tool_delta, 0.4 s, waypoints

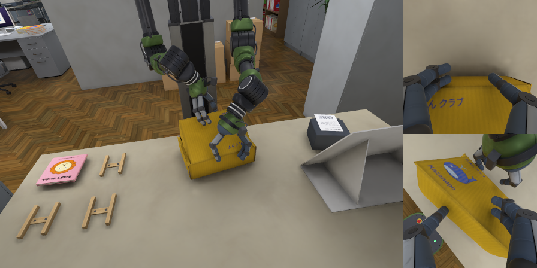R -1 437 677, 35 85 -39, -41 -23 -88, 78, tips 0 -49 145, 12 47 147, -12 47 146. L 55 516 536, -7 94 -34, -96 -16 -25, 66, tips 0 42 141, 12 -41 143, -12 -41 142. Base. Camera 595, -5 61 79, 100 8 0

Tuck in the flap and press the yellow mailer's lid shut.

R491498526497499497509t500495500i500505500m500504500 L500500500500500500501t500500500i500500500m500500500 B500500500
